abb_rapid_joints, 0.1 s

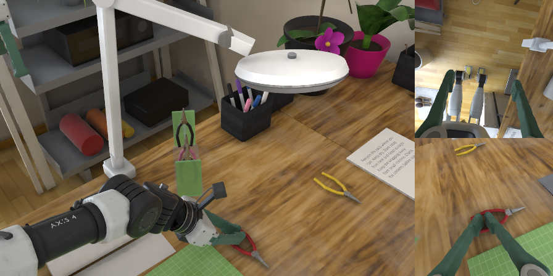R joints 6 89 15 103 -30 -24 104, 622 -682 18, 68 -21 -70, -26 -97 4, 4. L joints 167 -8 -87 94 -84 38 -165, 427 -79 273, 0 0 -100, 0 -100 0, 124. Torso joints 261. Camera 198 -1085 783, 50 58 -64, 76 -65 -1
T_ROB_R: MoveAbsJ [5.5,88.6,14.7,103.0,-30.2,-23.6,104.5], vmax, fine, tool0;
T_ROB_R: g_MoveTo 4.0;
T_ROB_L: MoveAbsJ [166.6,-7.5,-87.4,93.8,-83.5,38.2,-165.4], vmax, fine, tool0;
T_ROB_L: g_MoveTo 124.0;
Set_torso [260.7];

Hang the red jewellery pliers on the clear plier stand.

T_ROB_R: MoveAbsJ [5.0,80.8,22.7,101.0,-35.4,-17.3,90.7], vmax, fine, tool0;
T_ROB_R: g_MoveTo 7.0;
T_ROB_L: MoveAbsJ [166.7,-7.5,-87.4,93.8,-83.6,38.2,-165.5], vmax, fine, tool0;
